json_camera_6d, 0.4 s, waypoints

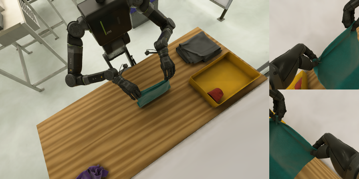R 30 35 819, 55 62 55, 57 21 -80, 0, tips 13 37 126, 19 51 126, 5 50 126, -12 47 122, -28 49 109. L 211 -78 843, 22 83 51, -9 -50 86, 0, tips 14 -36 125, 21 -52 126, 5 -52 126, -13 -47 122, -28 -49 110. Base. Camera 1786, -14 -40 -91
{"right": {"position": [0.030, 0.035, 0.819], "rotation": [0.610, -0.755, 0.241, 0.569, 0.206, -0.796], "gripper": 0.000, "thumb": [0.013, 0.037, 0.126], "index": [0.019, 0.051, 0.126], "middle": [0.005, 0.050, 0.126], "ring": [-0.012, 0.047, 0.122], "little": [-0.028, 0.049, 0.109]}, "left": {"position": [0.211, -0.078, 0.843], "rotation": [-0.970, 0.239, 0.036, -0.090, -0.499, 0.862], "gripper": 0.000, "thumb": [0.014, -0.036, 0.125], "index": [0.021, -0.052, 0.126], "middle": [0.005, -0.052, 0.126], "ring": [-0.013, -0.047, 0.122], "little": [-0.028, -0.049, 0.110]}, "base": [0.000, 0.000, 0.000]}

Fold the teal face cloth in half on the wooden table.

{"right": {"position": [0.047, 0.067, 0.828], "rotation": [0.609, -0.755, 0.245, 0.583, 0.216, -0.783], "gripper": 0.000, "thumb": [0.019, 0.069, 0.112], "index": [0.020, 0.035, 0.118], "middle": [0.005, 0.043, 0.122], "ring": [-0.012, 0.048, 0.122], "little": [-0.028, 0.049, 0.109]}, "left": {"position": [0.232, -0.049, 0.853], "rotation": [-0.969, 0.244, 0.042, -0.095, -0.524, 0.846], "gripper": 0.000, "thumb": [0.018, -0.065, 0.113], "index": [0.019, -0.035, 0.118], "middle": [0.004, -0.044, 0.121], "ring": [-0.013, -0.047, 0.122], "little": [-0.028, -0.049, 0.110]}, "base": [0.000, 0.000, 0.000]}
